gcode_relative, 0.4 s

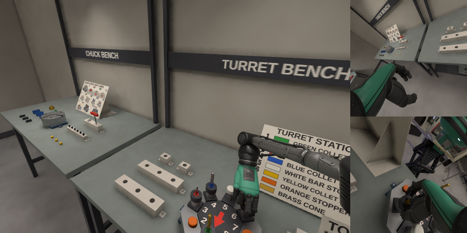R 478 -320 121, 1 0 -100, -91 41 -1, 43, tips 15 18 125, 24 76 126, 7 76 125, -10 41 66, -21 39 59. L 456 406 382, -2 2 -100, -100 -1 2, 43, tips 15 -17 125, 24 -76 125, 6 -76 125, -10 -41 66, -22 -39 59. Base. Head -8 22. Camera 106 -13 633, 91 -14 -40, -15 -99 0

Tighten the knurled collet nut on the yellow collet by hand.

T1 G91 G1 X-0.8 Y0.1 Z0.2 A0.3 B0.5 C24.8 S42.9
